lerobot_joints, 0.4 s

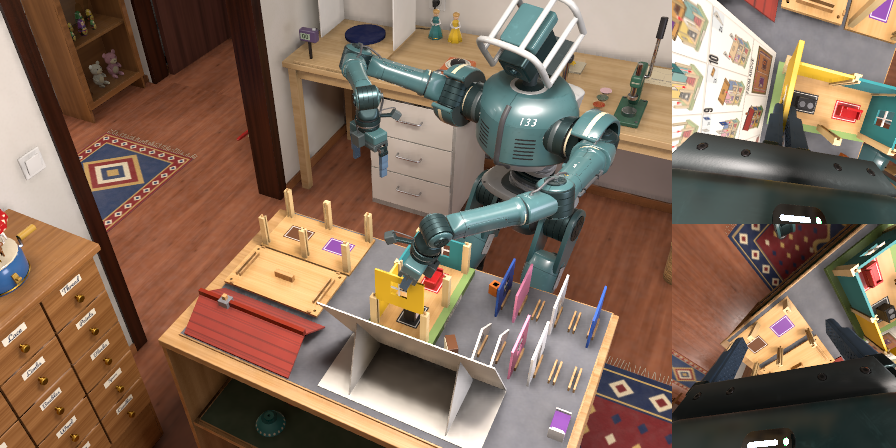R joints 123 58 -104 111 -69 97 -118, 400 -257 296, 0 1 -100, 18 98 1, 110. L joints 99 12 -101 43 -63 76 -47, 641 74 223, 9 -33 -94, -97 -25 0, 5. Torso joints 433. Base. Camera 1546 820 1419, -52 -56 -65, -69 72 -6
{"right_j1.pos": 122.7, "right_j2.pos": 58.1, "right_j3.pos": -104.0, "right_j4.pos": 111.4, "right_j5.pos": -68.9, "right_j6.pos": 96.8, "right_j7.pos": -117.5, "right_grip.pos": 100, "left_j1.pos": 99.1, "left_j2.pos": 12.4, "left_j3.pos": -101.0, "left_j4.pos": 43.2, "left_j5.pos": -62.8, "left_j6.pos": 76.4, "left_j7.pos": -47.1, "left_grip.pos": 5, "t1.pos": 432.5, "forward.pos": 0.0, "left.pos": 0.0, "turn_left.pos": 0.0}

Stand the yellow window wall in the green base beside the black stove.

{"right_j1.pos": 122.7, "right_j2.pos": 58.1, "right_j3.pos": -104.1, "right_j4.pos": 111.3, "right_j5.pos": -68.9, "right_j6.pos": 96.8, "right_j7.pos": -117.5, "right_grip.pos": 100, "left_j1.pos": 98.3, "left_j2.pos": 12.6, "left_j3.pos": -101.1, "left_j4.pos": 43.5, "left_j5.pos": -63.1, "left_j6.pos": 75.6, "left_j7.pos": -47.3, "left_grip.pos": 0, "t1.pos": 432.5, "forward.pos": 0.0, "left.pos": 0.0, "turn_left.pos": 0.0}
